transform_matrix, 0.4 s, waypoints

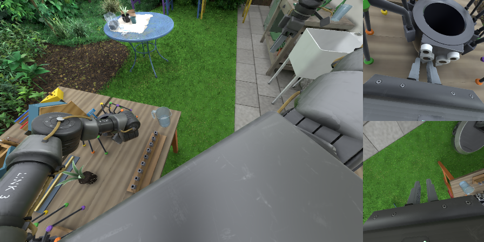R 395 -704 426, 12 7 -99, -54 84 0, 16. L 603 131 35, 60 40 -70, 55 -83 0, 18. Base. Camera 110 -36 717, 46 -28 -84, -51 -86 0
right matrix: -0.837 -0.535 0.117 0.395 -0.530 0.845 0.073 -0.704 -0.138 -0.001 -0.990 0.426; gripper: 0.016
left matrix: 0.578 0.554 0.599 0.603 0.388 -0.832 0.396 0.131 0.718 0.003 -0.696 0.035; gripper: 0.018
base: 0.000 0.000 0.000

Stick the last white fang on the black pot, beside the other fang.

left matrix: 0.576 0.555 0.601 0.606 0.388 -0.832 0.397 0.133 0.720 0.004 -0.694 0.035; gripper: 0.010
